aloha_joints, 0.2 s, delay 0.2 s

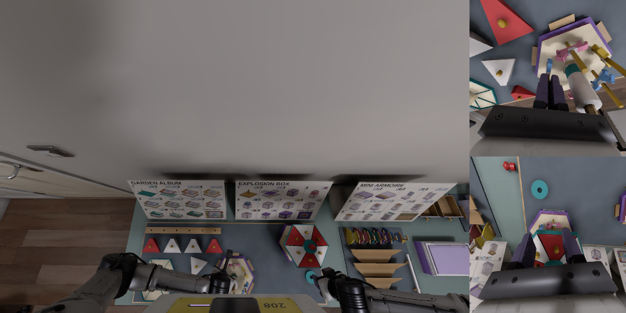R joints -2 74 -91 130 -4 -55 78, 22 -337 214, 0 0 -100, -25 97 0, 48. L joints 6 25 -103 106 1 -80 -109, 11 54 119, 0 0 -100, -50 -87 0, 5. Torso joints 702. Base. Head 0 69. Camera 216 0 995, 36 0 -93, 0 -100 0
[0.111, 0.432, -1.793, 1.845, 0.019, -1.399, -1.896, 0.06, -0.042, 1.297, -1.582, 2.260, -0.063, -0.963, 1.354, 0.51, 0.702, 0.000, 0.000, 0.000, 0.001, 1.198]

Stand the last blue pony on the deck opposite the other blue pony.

[0.111, 0.431, -1.793, 1.837, 0.019, -1.393, -1.896, 0.26, -0.042, 1.297, -1.582, 2.260, -0.063, -0.963, 1.354, 0.51, 0.702, 0.000, 0.000, 0.000, 0.001, 1.198]
